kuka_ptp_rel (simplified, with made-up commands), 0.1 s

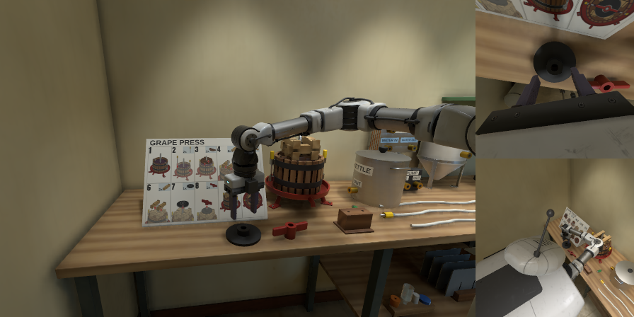R joints -5 92 -99 101 -91 81 83, 531 418 81, 1 0 -100, 40 -92 0, 61. Torso joints 677. Base. Camera -55 523 407, 96 -14 -26, -14 -99 1

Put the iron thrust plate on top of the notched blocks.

PTP_REL {A1 0.02, A2 -0.83, A3 -0.67, A4 -0.29, A5 -0.60, A6 -0.72, A7 -0.22}
